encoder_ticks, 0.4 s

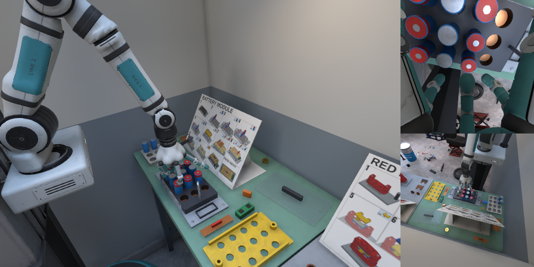R joints 11 23 134 -2 22 118, 422 -75 107, 0 -2 -100, -61 -79 1, 98, tips 0 -116 130, 116 -38 126, 20 28 147, 12 -17 104, -50 -16 154. Torso joints 801. Base. Camera 234 -721 656, 38 78 -49, 87 -48 -10
2177,2314,3573,2024,2301,3394,98,0,-116,130,116,-38,126,20,28,147,12,-17,104,-50,-16,154,801,0,0,2048

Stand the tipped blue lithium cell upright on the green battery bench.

2080,2314,3540,2104,2337,3238,100,0,-118,127,116,-38,126,20,28,147,13,-17,93,-40,-13,151,801,0,0,2048
